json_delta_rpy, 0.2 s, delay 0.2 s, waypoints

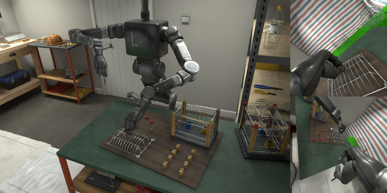R 399 -69 224, 0 0 -100, 61 79 0, 4, tips 17 33 106, 18 61 108, 6 43 74, -10 40 66, -22 39 59. L 647 287 76, 33 0 -94, -94 1 -33, 0, tips 15 -41 124, 23 -51 125, 6 -52 125, -10 -40 64, -21 -39 57. Base. Camera 1352 854 757, -74 -48 -47, -53 85 -4

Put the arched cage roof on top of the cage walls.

{"right": {"position": {"x": -0.2, "y": 0.0, "z": 0.1}, "rotation": {"roll": 0.7, "pitch": 0.3, "yaw": 0.2}, "grip": 0.05, "thumb": {"thumb_x": 0.1, "thumb_y": 0.1, "thumb_z": 0.0}, "index": {"index_x": 0.2, "index_y": -0.9, "index_z": -0.1}, "middle": {"middle_x": -0.2, "middle_y": 0.5, "middle_z": -1.3}, "little": {"little_x": 0.2, "little_y": 0.0, "little_z": 0.1}}, "left": {"position": {"x": 0.3, "y": 0.3, "z": 19.3}, "rotation": {"roll": -0.1, "pitch": 0.6, "yaw": 0.3}, "thumb": {"thumb_x": 0.0, "thumb_y": -3.0, "thumb_z": -1.0}, "index": {"index_x": 0.0, "index_y": 2.6, "index_z": -0.6}, "middle": {"middle_x": 0.8, "middle_y": 1.3, "middle_z": 0.1}, "ring": {"ring_x": 0.0, "ring_y": -0.1, "ring_z": -2.0}, "little": {"little_x": 0.0, "little_y": -1.0, "little_z": -2.0}}, "base": {"forward": -0.2, "left": 0.1, "turn_left": 0.0}}
